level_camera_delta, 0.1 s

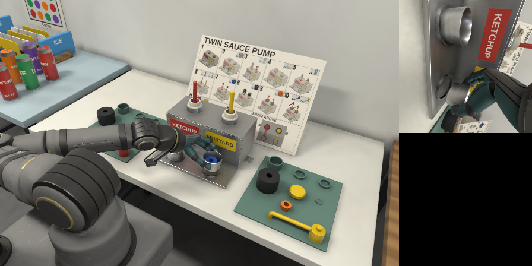R 45 564 628, 74 62 -24, 31 0 95, 45, tips 13 9 105, 20 66 105, 6 67 105. Base. Camera 616, 1 60 80, 100 -2 0

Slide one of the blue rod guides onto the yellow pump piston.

R510498488507506520486t500514499i499493499m500493498 B500500500
